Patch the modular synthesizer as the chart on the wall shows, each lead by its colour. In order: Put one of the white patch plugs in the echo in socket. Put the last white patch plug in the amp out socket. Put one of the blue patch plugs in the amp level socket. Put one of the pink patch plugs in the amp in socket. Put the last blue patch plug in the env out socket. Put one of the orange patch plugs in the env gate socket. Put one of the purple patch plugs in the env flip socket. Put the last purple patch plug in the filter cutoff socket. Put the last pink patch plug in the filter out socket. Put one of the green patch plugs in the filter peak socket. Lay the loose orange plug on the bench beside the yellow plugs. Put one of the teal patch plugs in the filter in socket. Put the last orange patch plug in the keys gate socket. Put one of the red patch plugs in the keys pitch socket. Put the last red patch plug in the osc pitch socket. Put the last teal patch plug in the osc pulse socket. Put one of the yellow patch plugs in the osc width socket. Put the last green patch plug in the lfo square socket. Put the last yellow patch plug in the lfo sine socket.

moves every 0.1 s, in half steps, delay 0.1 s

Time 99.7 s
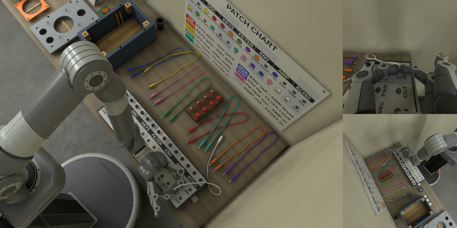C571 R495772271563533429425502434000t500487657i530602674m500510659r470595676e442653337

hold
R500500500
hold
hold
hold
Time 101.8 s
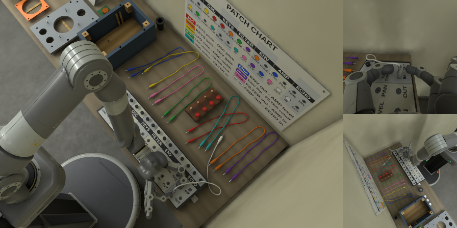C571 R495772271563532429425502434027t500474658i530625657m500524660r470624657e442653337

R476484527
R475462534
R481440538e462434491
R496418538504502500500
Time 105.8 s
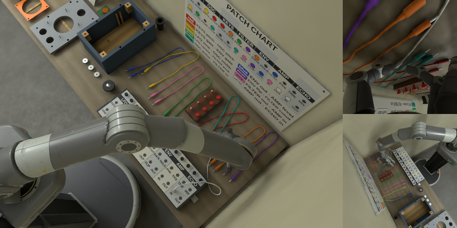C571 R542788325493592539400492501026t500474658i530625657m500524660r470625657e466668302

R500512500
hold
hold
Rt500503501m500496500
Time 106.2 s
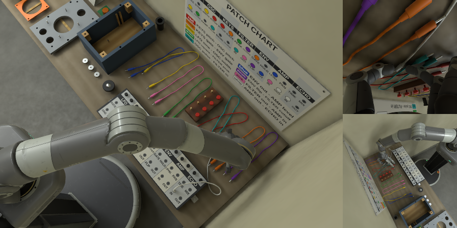C571 R542790325494592539400493501026t500475657i530625657m500524660r470625657e466669302

Rt500504501m500495500
Rm500495500
Rt500503500m500495500
Rt500503500m500495500
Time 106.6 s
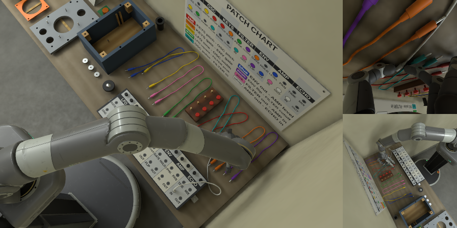C571 R542790325494592539400493501020t500477657i530625657m500520660r470625657e466669302

Rm500495500
Rt500503500m500495500
Rt500503500m500495500
Rt500504500m500501500
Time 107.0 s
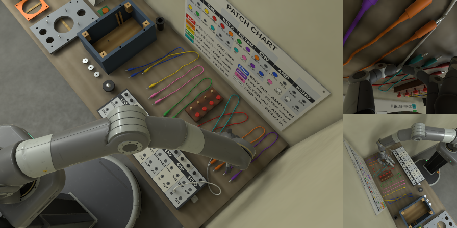C571 R542790325494592539400493502011t500480657i530625657m500515660r470625657e466669302

Rt500499500m500499500
Rt500503498i500497502m500493496r500497503
Rt500507496i500494505m500485493r500494505
Rt500509496i500493506m500484492r500493506
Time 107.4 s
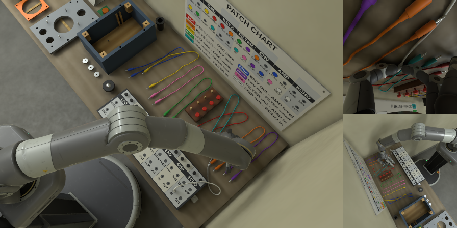C571 R542790325494592539400492502007t500482657i530624658m500513659r470624657e466669302

R500500500t500509496i500492506r500492506
R500496500t500510495i500492506m500485492r500492506
R500490500t500511495i500492506m500484491r500492506e500490494
R500484500t500512494i500492506m500482490r500492505
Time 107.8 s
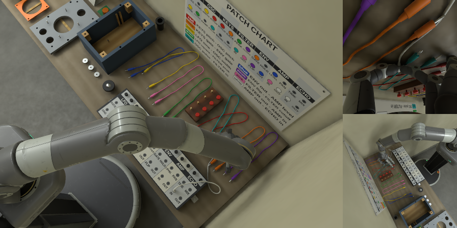C571 R542790325493592539400492502004t500483657i530618662m500510659r470616664e466669302

R499478498t500511494i500492505m500484491r500492505
R500474500t500507496i500492505m500489494r500492505
R501472502t500505497i500492505m500492496r500492505
R500474500i500492505r500491504
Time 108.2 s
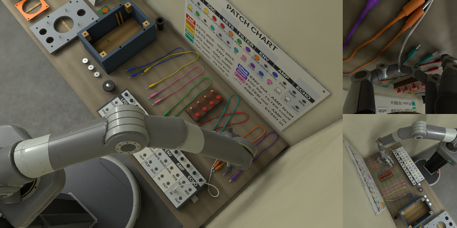C571 R542786325494592539400492502003t500484658i530607670m500510660r470605671e465665302

R500484500i500493504r500494503
R500494500r500495502
hold
hold
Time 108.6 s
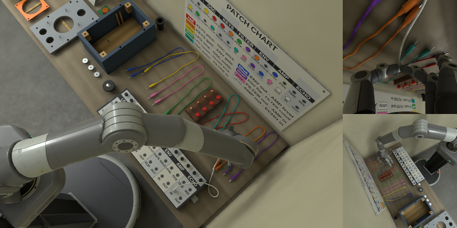C571 R542782325494592539400492502003t500484658i530599675m500510660r470596676e465663302

R488462492500500496500t500508496i500499500m500488493
R478424487501502491500t500508495m500487492
R471412486498506479500t500510494i500498500m500484490
R466426485495508472500t500508495i500497501m500487492
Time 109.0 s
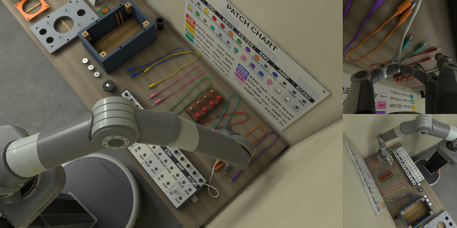C571 R539771323500592540400498503003t500484658i530597675m500510660r470595676e461653302

R466432485494508468500t500510494m500485490
R458432480489510468500t500512493m500482488
R444432473484510465500t500510494i500498501m500484490r500498501
R436436469480508465500r500499501
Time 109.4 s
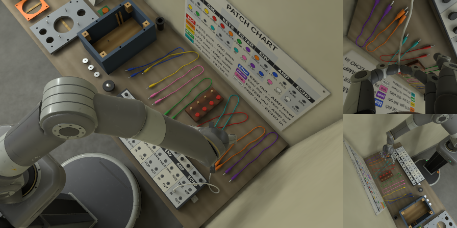C571 R531756319526591533403524510003t500484658i530594676m500510660r470595676e444628302

R433446467476508471500t500512493i500499500m500481488
R434456464471506475500t500514491i500501500m500478485
R436462463469504476500t500515490m500476483
R428474455461504479500t500517489m500474481r500500499
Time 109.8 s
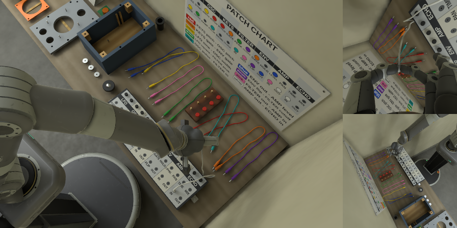C571 R517744311548587514412548507003t500484658i530594677m500510660r470594677e423609298

R421488443451502481500t500518488m500473480e441474502
R427504445445498485500t500519487m500471479e466490522
R435520444441498491500r500501500e494506543
R447532448439496498500
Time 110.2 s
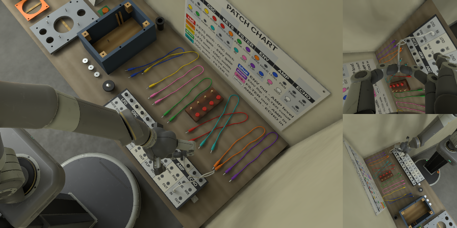C571 R500741298560578483420558487003t500484659i530595677m500510660r470594676e410602296

R455536451441496502500
R461540457439494505500
R467542461440492507500
R477540470441492508500
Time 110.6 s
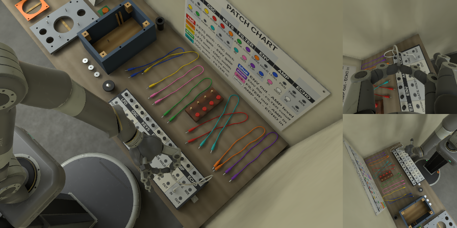C571 R490748287560565454420544459003t500484659i530595677m500510660r470595676e415609310

R486534480441490508500
R490534487441488508500
R494534490443490508500e531604595
R498540490455492505500e529600577
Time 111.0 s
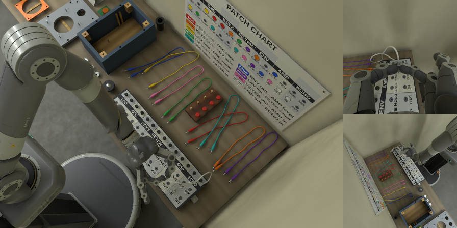C571 R487755282561544434423516438003t500484659i530595677m500510660r470595676e424626331

R503548490469494504500
R505546491484498502500i500499500m500473480
R505540496t500516490i500497501m500477485r500497501
R503526497t500513492i500497501m500482489r500496502
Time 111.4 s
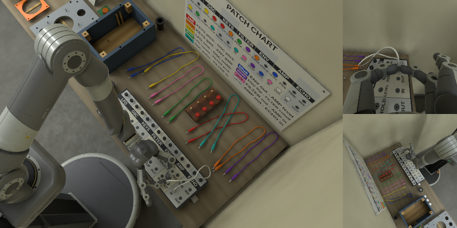C571 R487765280562531428424501434003t500484659i530594677m500510660r470595676e429645344

Rt500510494m500486492r500497501
Ri500500499r500500499
Ri500501499r500502499
hold
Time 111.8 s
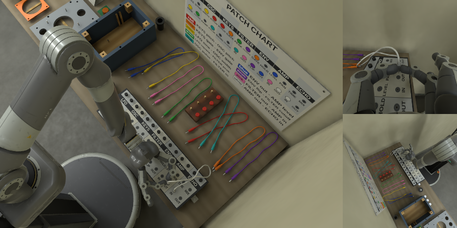C571 R487767279562531428425501434003t500484659i530592677m500510661r470591677e431649346

R499508503501500502500
R495518504
R497520503i500502500r500501500
R501518502
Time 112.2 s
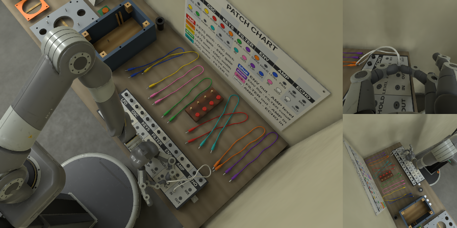C571 R487769280562532429424500434003t500484659i530593677m500510661r470594677e431650346

R501514497
R503512497
R502510499
R500506500e507504497
